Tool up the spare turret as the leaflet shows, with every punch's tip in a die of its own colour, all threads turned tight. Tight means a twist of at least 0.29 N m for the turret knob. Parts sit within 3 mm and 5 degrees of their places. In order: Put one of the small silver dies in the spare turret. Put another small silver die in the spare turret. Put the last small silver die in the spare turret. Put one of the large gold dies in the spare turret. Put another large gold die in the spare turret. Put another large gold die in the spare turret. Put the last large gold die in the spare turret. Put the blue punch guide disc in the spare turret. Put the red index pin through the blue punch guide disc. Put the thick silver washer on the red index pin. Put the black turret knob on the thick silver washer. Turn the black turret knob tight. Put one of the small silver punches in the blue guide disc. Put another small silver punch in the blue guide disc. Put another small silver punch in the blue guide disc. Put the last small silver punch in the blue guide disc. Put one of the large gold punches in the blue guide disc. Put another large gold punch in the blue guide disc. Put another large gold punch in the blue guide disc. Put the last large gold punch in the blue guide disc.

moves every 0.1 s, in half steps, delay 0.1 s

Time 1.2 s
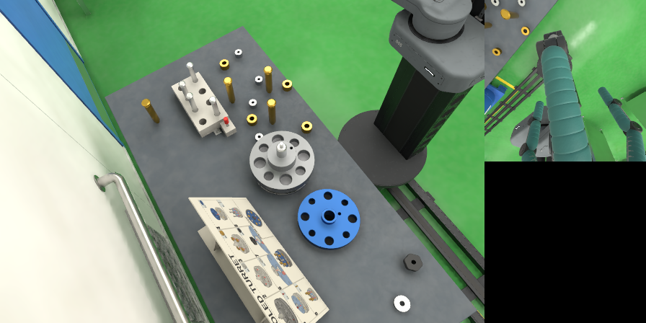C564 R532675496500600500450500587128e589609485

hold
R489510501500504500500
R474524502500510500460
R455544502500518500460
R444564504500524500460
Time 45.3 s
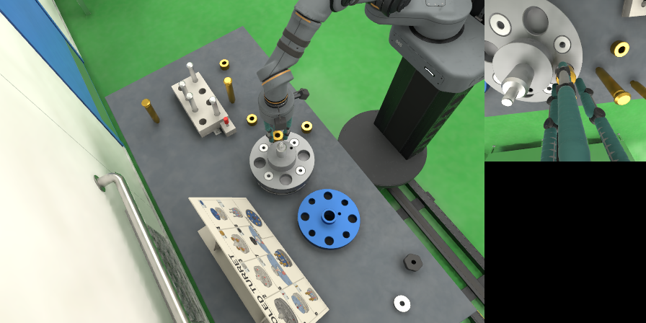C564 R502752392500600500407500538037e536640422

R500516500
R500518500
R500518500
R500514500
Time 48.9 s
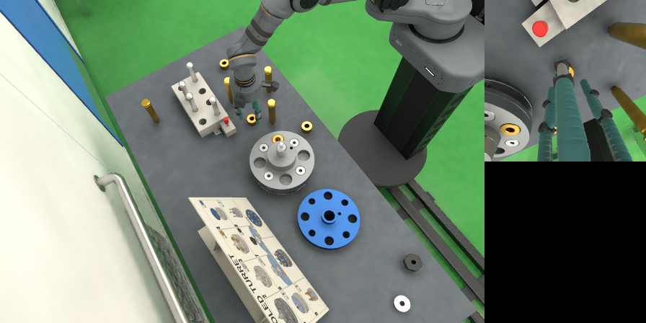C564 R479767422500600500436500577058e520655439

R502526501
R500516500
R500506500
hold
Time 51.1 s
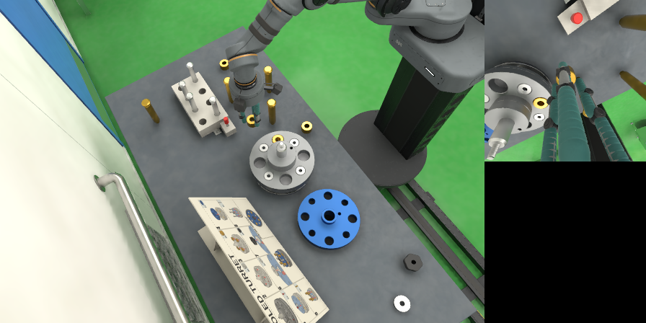C564 R481752409500600500437500578037e525646432

R514484403500502500500
R512490407
R513496405498502499500
R512504409
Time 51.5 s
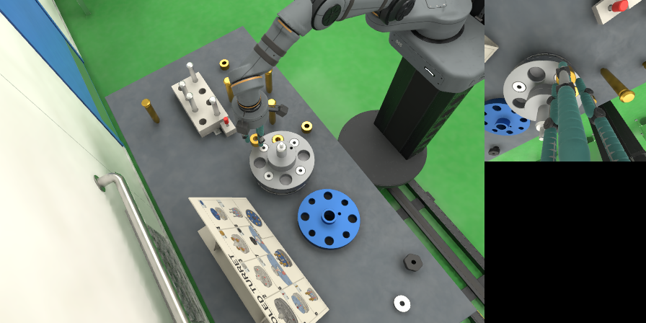C564 R484748388500600501438500578037e527648418

R511516430
R506522458499500502500
R501516484
R499504496
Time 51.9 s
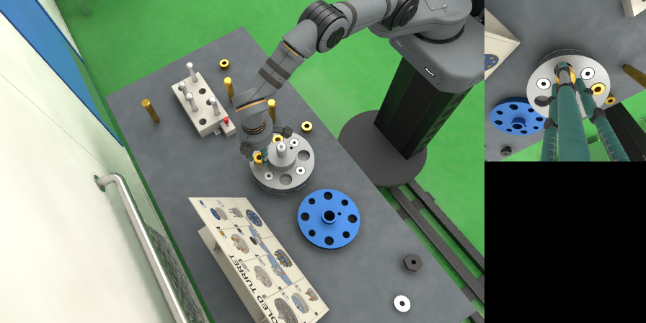C564 R487751372500600501439500579037e528654407

hold
hold
R500502500
R500506500
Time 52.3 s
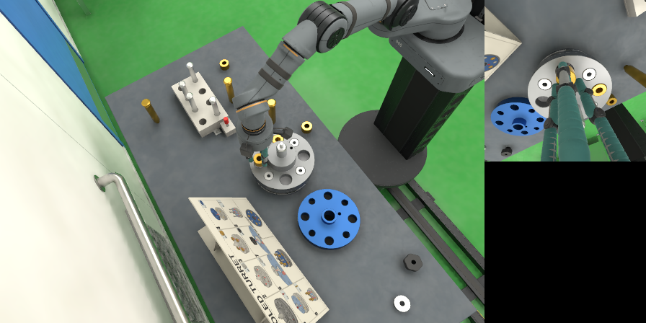C564 R486751372500600500439500579037e528655406

R500510500
R500512500
R500516500
R500518500
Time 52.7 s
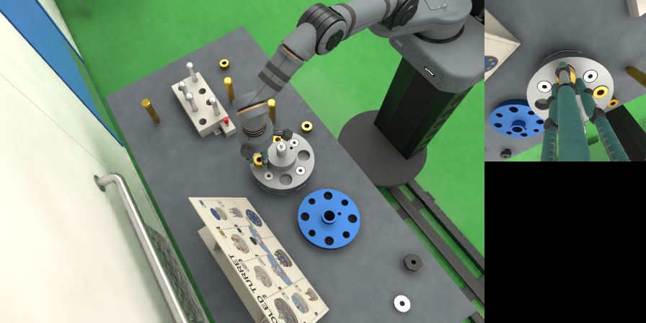C564 R486754372500600500439500579037e528656406

R500516500
R500514500
R500508500
hold
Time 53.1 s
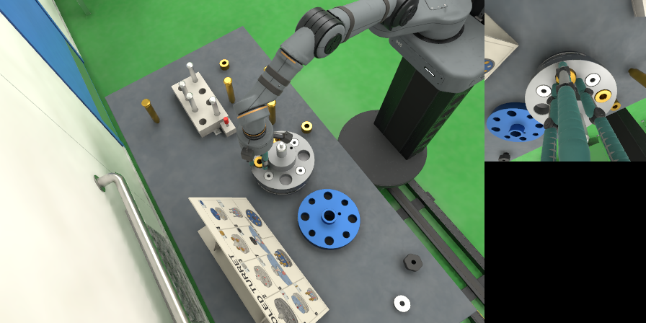C564 R486758372500600500439500579037e527658406

hold
R500498500500502500510
R500500500500502500507
R500500500500500500500
hold
